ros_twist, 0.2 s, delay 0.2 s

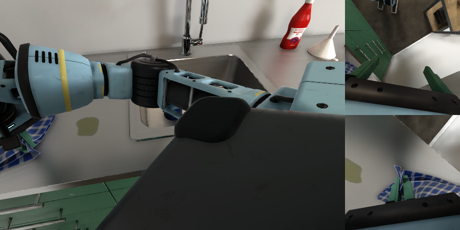R 590 -75 219, 18 1 -98, -4 100 0, 7. L 417 345 441, 0 0 -100, 0 100 0, 110. Camera 142 -65 608, 39 -56 -73, -82 -57 0

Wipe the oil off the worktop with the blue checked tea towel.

right_twist: {linear: {x: -0.090, y: -0.191, z: 0.014}, angular: {x: 0.00, y: -0.02, z: 0.19}}
right_gripper: {position: 0.005}
left_twist: {linear: {x: 0.000, y: 0.000, z: 0.000}, angular: {x: 0.00, y: 0.00, z: 0.00}}
left_gripper: {position: 0.110}
